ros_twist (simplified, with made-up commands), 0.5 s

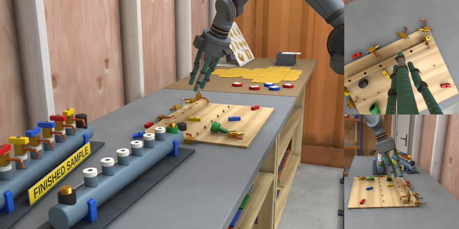R 665 -273 119, 42 -12 -90, 26 -93 25, 34. Base. Camera 179 1049 397, 39 -88 -27, -92 -40 -2

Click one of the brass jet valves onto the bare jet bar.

twist: {linear: {x: 0.027, y: -0.209, z: -0.028}, angular: {x: -0.07, y: -0.07, z: 0.20}}
gripper: {position: 0.034}
cmd_vel: {linear: {x: 0.000, y: 0.000}, angular: {z: 0.000}}
